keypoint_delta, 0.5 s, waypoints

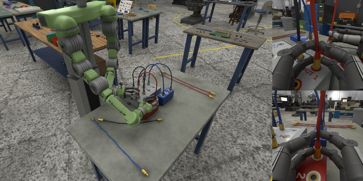R 124 735 867, 60 3 80, 80 -4 -60, 3, tips 18 -8 146, 18 11 147, -18 12 145, -18 -13 145. L 6 731 929, 100 1 -8, -8 -2 -100, 2, tips 18 7 145, 18 -10 146, -18 -14 146, -18 12 146. Base. Camera 852, 0 60 80, 100 1 0

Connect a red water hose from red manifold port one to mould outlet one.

R501499499502495498495496503t500545462i500444440m500446446r500554448 L502499501500501504500500495t501458465i500556442m500556446r500446447 B500500500
